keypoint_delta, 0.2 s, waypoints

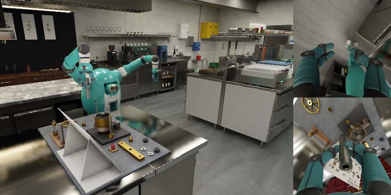R -390 301 1231, 1 100 -8, 100 0 6, 11, tips 0 -13 145, 12 15 146, -12 16 146. L 87 440 1985, 0 100 1, -40 0 -92, 40, tips 0 29 145, 12 -28 146, -12 -28 146. Base. Camera 658, 0 30 95, 100 0 0

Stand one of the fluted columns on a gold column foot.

R528492521512499502490499504t500520490i500485494m500485494 L500500500498500496501500504t500500500i500500500m500500500
